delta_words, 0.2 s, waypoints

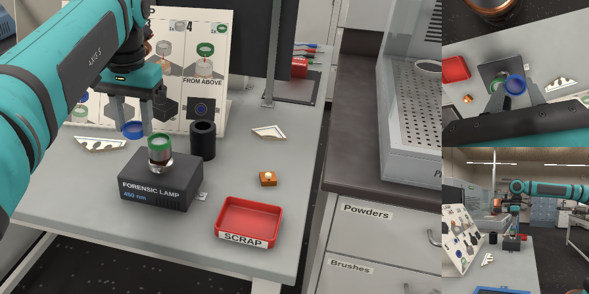R -153 409 647, 1 100 0, -96 1 27, 43. Camera 561, 1 57 82, 100 -2 0

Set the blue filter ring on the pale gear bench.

R left 90 down 60 tipaway 0 close 10
